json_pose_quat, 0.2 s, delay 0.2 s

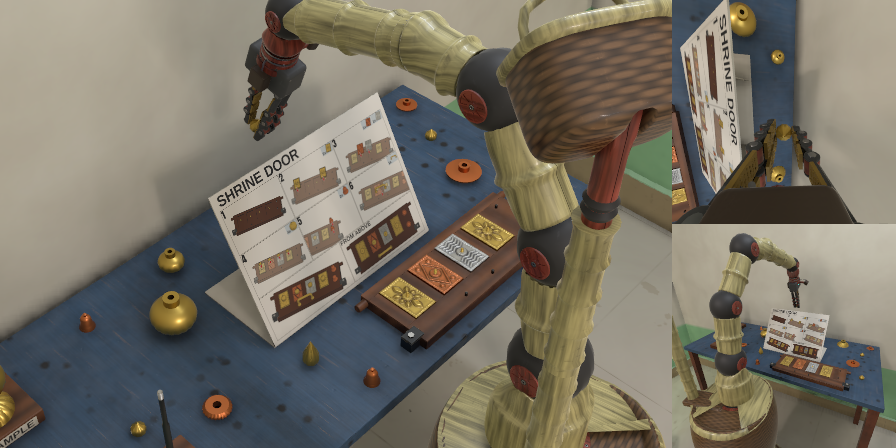R 674 -171 298, 33 -8 -94, 93 -15 34, 24. Base. Camera -198 1003 1422, 38 -62 -69, -85 -52 1
{"arm": {"position": [0.674, -0.171, 0.298], "rotation": [0.138, 0.751, 0.637, 0.103], "gripper": 0.024}, "base": [0.000, 0.000, 0.000]}

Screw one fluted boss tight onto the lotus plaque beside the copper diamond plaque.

{"arm": {"position": [0.585, -0.172, 0.322], "rotation": [0.144, 0.680, 0.715, 0.077], "gripper": 0.014}}
